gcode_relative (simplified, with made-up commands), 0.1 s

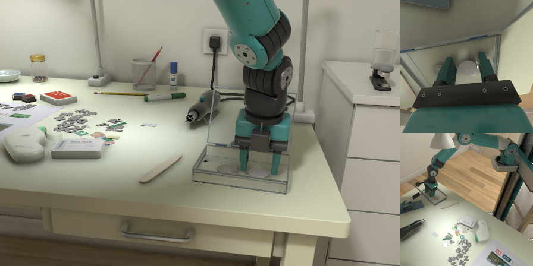R 798 12 760, 16 13 -98, 63 -78 0, 48. Camera 281 -455 1076, 58 74 -35, 79 -61 3

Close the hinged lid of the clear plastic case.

G91 G1 X0.1 Y1.4 Z10.0 A0.0 B0.0 C0.0 S54.6
